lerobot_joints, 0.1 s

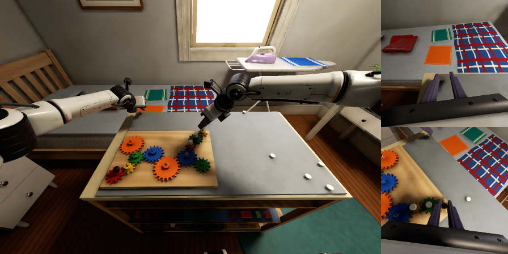R joints 101 37 -109 96 -93 51 23, 582 -112 92, 37 28 -88, 61 -80 0, 19. L joints 87 20 -107 47 -112 39 48, 796 223 59, 70 3 -72, 4 -100 0, 33. Torso joints 317. Base. Camera 152 -9 490, 73 -8 -68, -10 -99 0
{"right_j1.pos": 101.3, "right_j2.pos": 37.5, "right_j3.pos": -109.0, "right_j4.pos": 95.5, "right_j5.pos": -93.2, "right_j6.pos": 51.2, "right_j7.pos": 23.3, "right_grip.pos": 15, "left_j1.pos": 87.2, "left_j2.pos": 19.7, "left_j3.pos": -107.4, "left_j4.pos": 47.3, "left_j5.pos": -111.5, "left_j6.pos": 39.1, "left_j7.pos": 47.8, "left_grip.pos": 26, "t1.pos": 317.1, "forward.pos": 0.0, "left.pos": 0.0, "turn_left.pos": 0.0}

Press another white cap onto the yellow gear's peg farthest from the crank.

{"right_j1.pos": 100.3, "right_j2.pos": 37.7, "right_j3.pos": -109.2, "right_j4.pos": 95.5, "right_j5.pos": -94.0, "right_j6.pos": 50.1, "right_j7.pos": 23.4, "right_grip.pos": 0, "left_j1.pos": 87.2, "left_j2.pos": 19.7, "left_j3.pos": -107.4, "left_j4.pos": 47.3, "left_j5.pos": -111.5, "left_j6.pos": 39.1, "left_j7.pos": 47.8, "left_grip.pos": 26, "t1.pos": 317.1, "forward.pos": 0.0, "left.pos": 0.0, "turn_left.pos": 0.0}
